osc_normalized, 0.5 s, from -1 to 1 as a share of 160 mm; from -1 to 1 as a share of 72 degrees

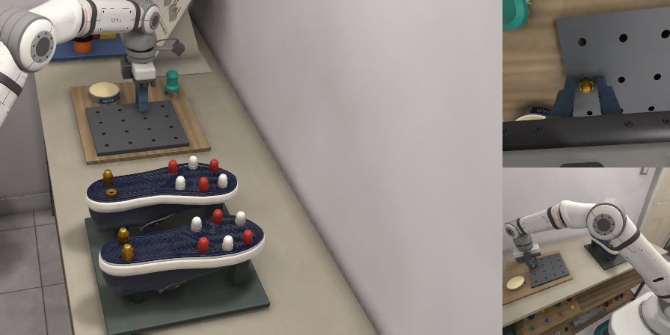R 529 473 816, 1 0 -100, 1 -100 0, 28. Base. Camera 281 -868 1663, 30 74 -60, 95 -31 10

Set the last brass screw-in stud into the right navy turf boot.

[-0.001, -0.001, -0.002, 0.000, 0.000, 0.000, 1.00, 0.000, 0.000, 0.000]
